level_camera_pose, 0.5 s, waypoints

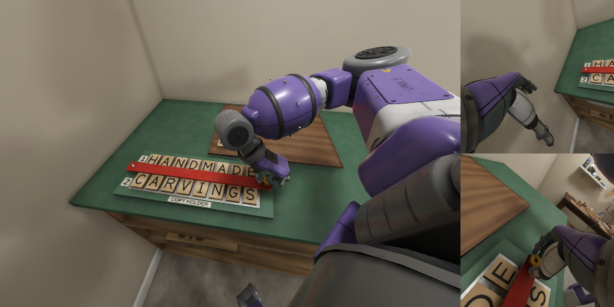R 112 389 253, 1 100 0, 100 -1 -8, 27, tips 15 26 125, 24 68 125, 6 67 125, -10 40 66. L -397 198 47, 0 100 0, 64 0 -77, 96, tips 15 12 123, 21 -106 124, 4 -106 125, -13 -107 122. Base. Head -40 47. Camera 445, 0 73 68, 100 0 0
R528597313501600500600499492027t500500500i500500500m500500500r500500500 L401549262500600500564500423096t500500500i500500500m500500500r500500500 B500500500 E500500

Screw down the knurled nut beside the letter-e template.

R528597313500600499569499428007t501510498i499495500m500494500r500500499
